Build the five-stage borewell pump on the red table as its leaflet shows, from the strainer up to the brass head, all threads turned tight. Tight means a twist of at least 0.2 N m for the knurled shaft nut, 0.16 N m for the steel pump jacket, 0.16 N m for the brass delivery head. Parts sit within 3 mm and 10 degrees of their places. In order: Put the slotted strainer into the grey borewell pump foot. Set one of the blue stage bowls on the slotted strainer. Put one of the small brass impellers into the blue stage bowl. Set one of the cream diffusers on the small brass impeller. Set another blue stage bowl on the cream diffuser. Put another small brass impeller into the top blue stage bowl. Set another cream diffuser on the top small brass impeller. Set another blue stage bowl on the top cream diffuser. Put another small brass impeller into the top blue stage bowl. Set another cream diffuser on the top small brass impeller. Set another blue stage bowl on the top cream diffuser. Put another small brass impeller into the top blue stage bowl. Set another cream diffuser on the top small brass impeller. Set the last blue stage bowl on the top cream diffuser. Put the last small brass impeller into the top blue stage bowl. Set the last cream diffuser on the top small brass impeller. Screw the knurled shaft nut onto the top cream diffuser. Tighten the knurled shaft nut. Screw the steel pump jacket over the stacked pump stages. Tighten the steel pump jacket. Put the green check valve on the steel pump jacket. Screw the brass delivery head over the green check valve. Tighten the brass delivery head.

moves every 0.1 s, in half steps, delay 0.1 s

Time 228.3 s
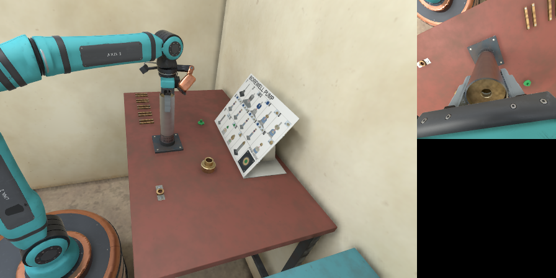C536 R470611450500600500493500600057

R495498495500648500500
R495498495500648500500
R495498495498648500500
R495498495498648500500
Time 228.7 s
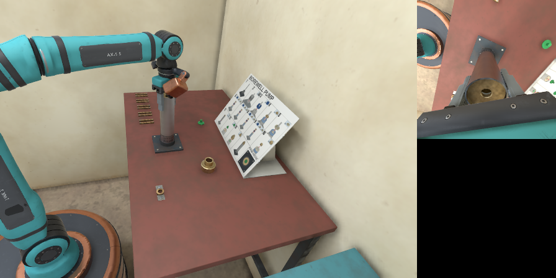C536 R470611450500600500566500576057

R495498495498648500500
R495498495498648500500
R495498495498648500500
R495498495500642500500
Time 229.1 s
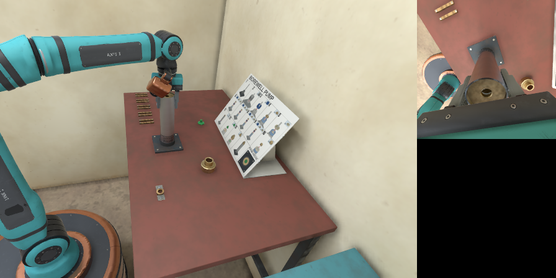C536 R470611450500600500600500507057

R495498495500604500500
R495498495500562500500
hold
hold
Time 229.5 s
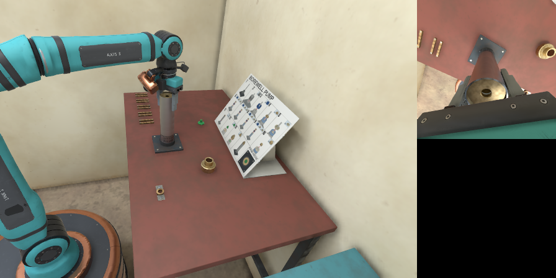C536 R470611450500600500586500448057

hold
hold
R498498498500500500500
hold
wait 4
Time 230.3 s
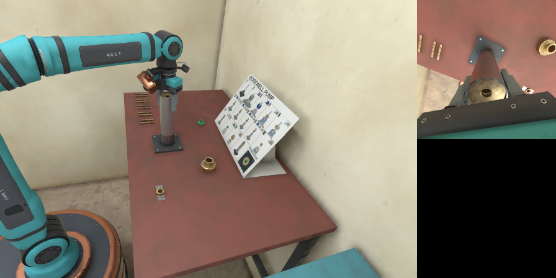C536 R470611450500600500584500445057

hold
hold
R498498498500500500510
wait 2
R497496497500474500500
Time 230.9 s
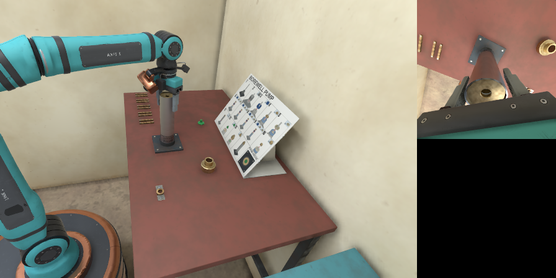C536 R470611450500600500584500445067

R495496497500430500500
R495496495500390500500
R495498495500364500500
R497498497500354500500
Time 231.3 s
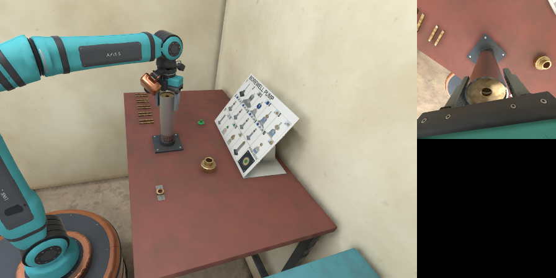C536 R470611449500600500598500479067

R497498497500350500500
R498498500500350500500
R498498498500350498500
R498498498500350498500
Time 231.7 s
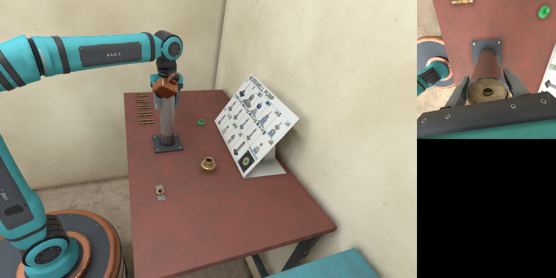C536 R470611449499600500583501555067

R498496498500350498500
R497496497500350500500
R498496498500350500500
R498498498500350500500
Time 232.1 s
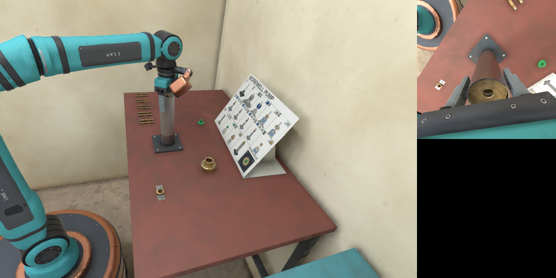C536 R470611449500600500518500598067

R498498498500350500500
R498498500500350500500
R496498499500350500500
R498498498502350500500
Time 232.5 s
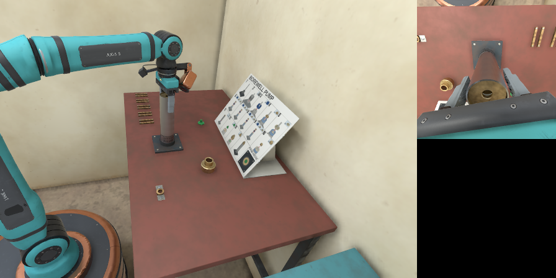C536 R470611449500600499441501581067

R498498498502350500500
R498496498502350500500
R498496498500350500500
R497496497500350500500
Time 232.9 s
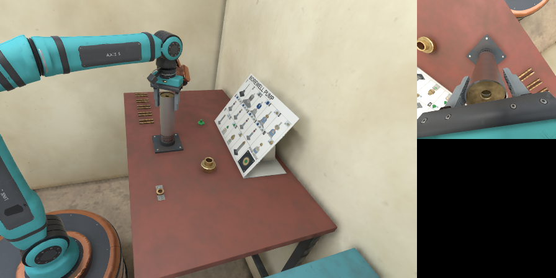C536 R470611449500600500401500513067

R497498497500350500500
R498498498500350500500
R498498498500350500500
R498498498500350500500
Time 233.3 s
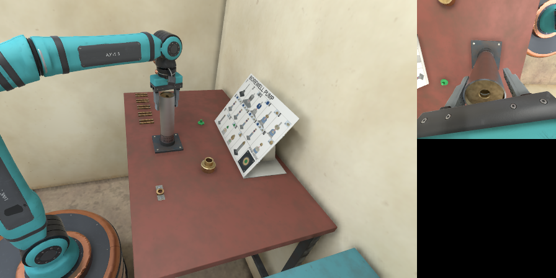C536 R470611449500600500422500437067

R498498498500370500500
R498498500500412500500
R498498500500454500483
hold
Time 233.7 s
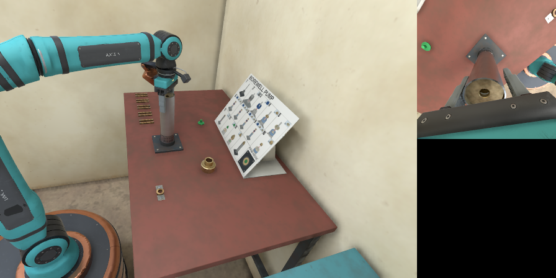C536 R470611449500600500477500403067

hold
hold
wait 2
R497496495500544500500
R497496495500588500500
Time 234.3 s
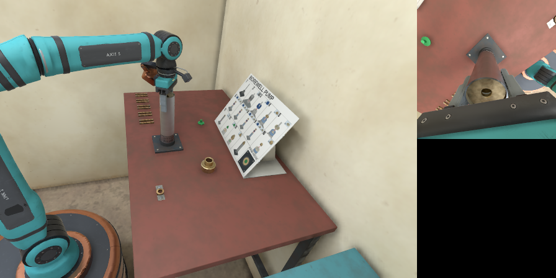C536 R470611450500600500481500402058

R497496495500626500500
R497498493500642500500
R497498493500646500500
R497498493500648500500
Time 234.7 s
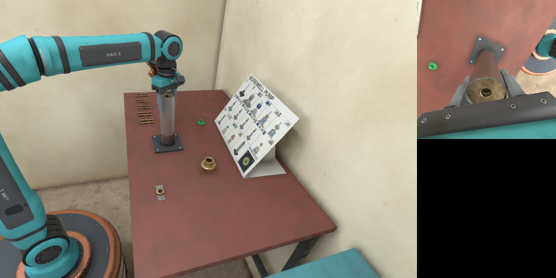C536 R470611450500600500434500425058

R495498493500648500500
R495498493500648500500
R495498493500648500500
R495498493500648500500
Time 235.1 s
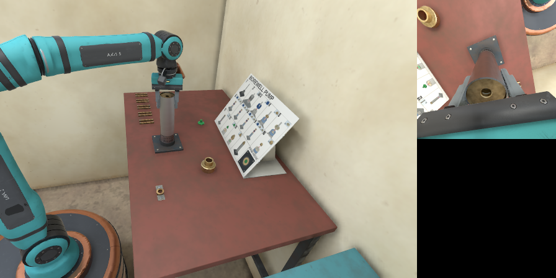C536 R470612450500600500400500493058

R495498493500648500500
R493498492500648500500
R493498492500648500500
R493498492500648500500
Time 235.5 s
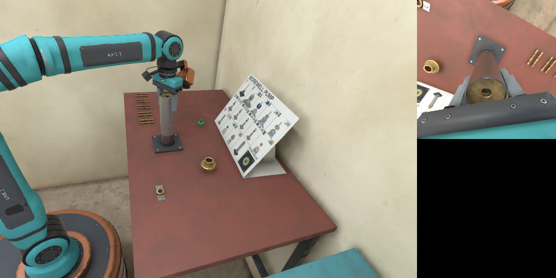C536 R470612450500600500424500566058

R493498492500648500500
R493498494500648500500
R493498494500648500500
R493498494500648500500
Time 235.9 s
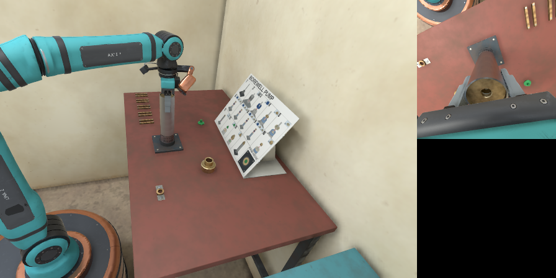C536 R470612450500600500493500600058

R493498494500648500500
R493498494500648500500
R493498494500648500500
R493498494500648500500
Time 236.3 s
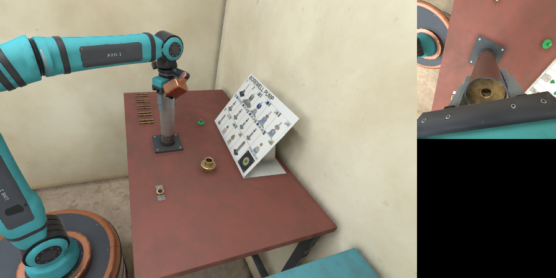C536 R470612450500600500566500575058

R495498497498648500500
R495498497498648500500
R495498497500648500500
R495498497500640500500
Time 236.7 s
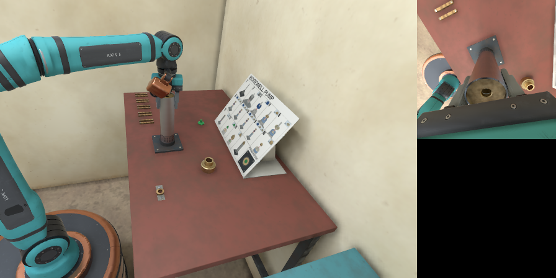C536 R470612450500600500600500507058

R495498497500604500500
R495496497500562500500
hold
hold
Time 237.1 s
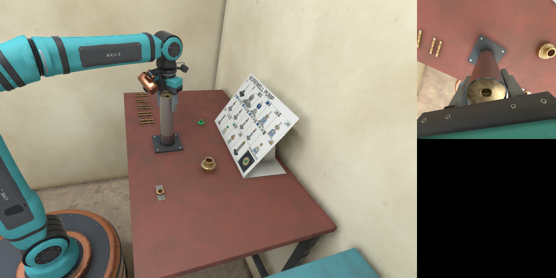C536 R470612450500600500587500451058

hold
hold
R498498498500500500500
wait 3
R498498498500500500510
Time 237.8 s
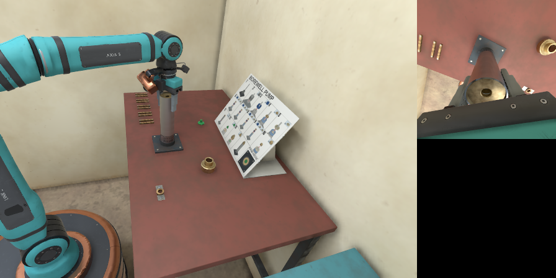C536 R470612450500600500584500445058

R498498498500500500509
hold
hold
R497496497500498500500
R497496497500466500500
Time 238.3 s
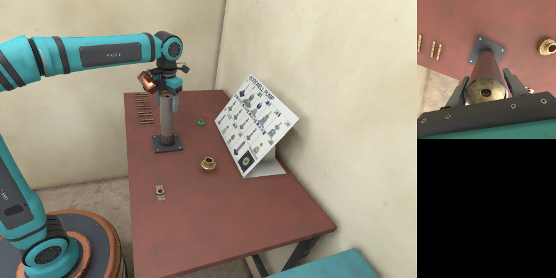C536 R470612450500600500584500445067

R497496497500420500500
R497498497500380500500
R497498497500360500500
R497498497500352500500
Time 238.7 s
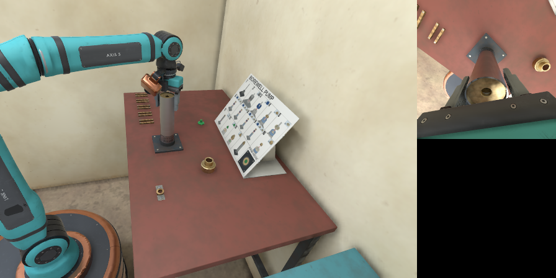C536 R470612449500600500599500483067

R497496497500350500500
R498496498500348500500
R498498498500348500500
R498498500500348498500
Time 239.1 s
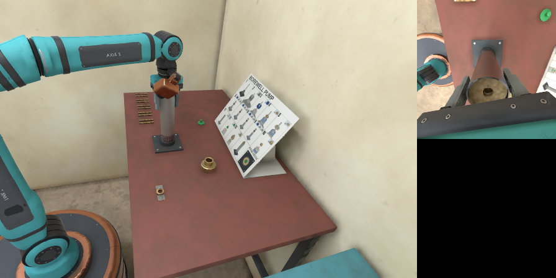C536 R470612449499600500580501559067

R498498500500350498500
R496496499500350498500
R498498498500350500500
R498498498500348500500
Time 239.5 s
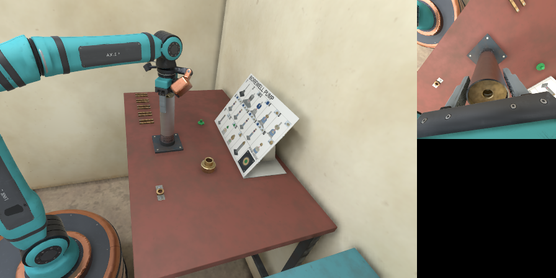C536 R470612449500600500512500599067

R498498498500348500500
R498498498502348500500
R497496497502348500500
R498496498500348500500
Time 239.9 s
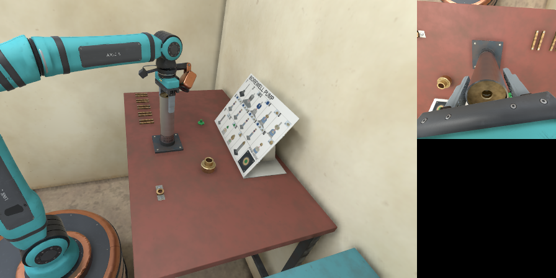C536 R470612449500600500436500577067

R498496498500350500500
R498498498500350500500
R498498498500350500500
R498498498500348500500
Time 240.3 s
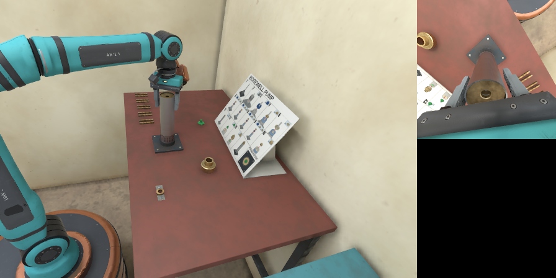C536 R470612449500600500400500506067

R497498497500348500500
R497498497500350500500
R498498498500382502500
R498496498500426502484
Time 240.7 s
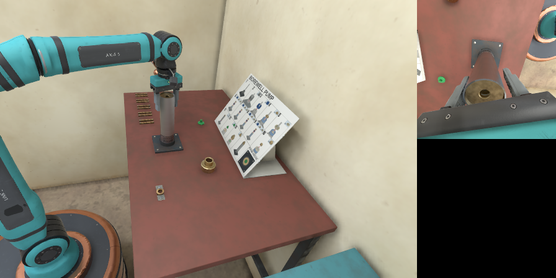C536 R470612449501600500427500432067

hold
R498498500500488500500
hold
hold
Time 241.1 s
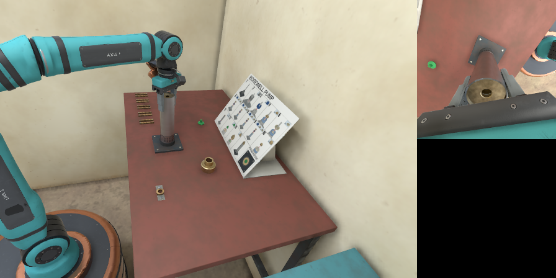C536 R470612450500600500445500417057

hold
R495498495500546500504
R495498495500590500500
R495498495500630500500
R495498495500646500500
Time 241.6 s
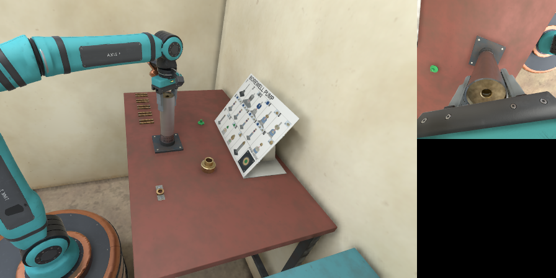C536 R470612450500600500432500427057

R495498495500650500500
R495498495500652500500
R495498495500652500500
R495498495500652500500
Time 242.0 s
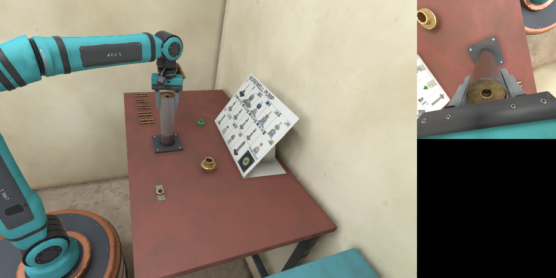C536 R470612450500600500400500495057

R495498495500652500500
R495498495500652500500
R495498495500652500500
R495498495500652500500
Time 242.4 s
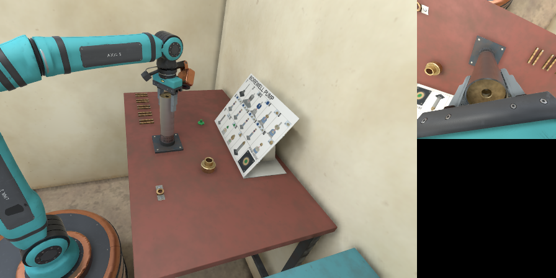C536 R470612450500600500427500569057

R495498495500652500500
R495498495500652500500
R495498495500652500500
R495498495500652500500
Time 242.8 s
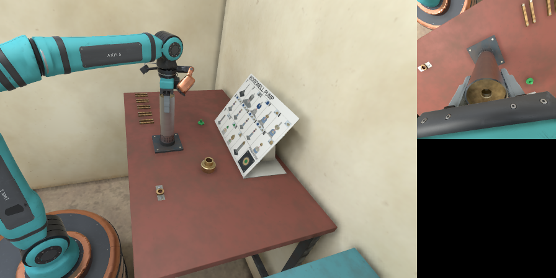C536 R470612450500600500499500600057

R495498495500652500500
R495498495500652500500
R495498495500652500500
R495498495500650500500
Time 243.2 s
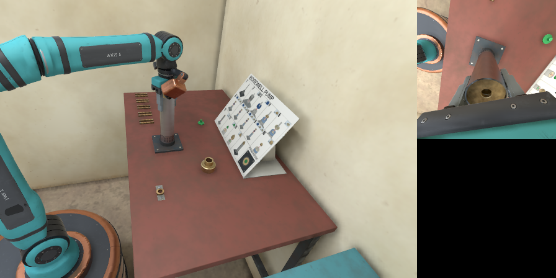C536 R470612450500600500572500570057

R495498495500632500500
R495498495500608500500
R495498495500582500500
R495498495500564500500
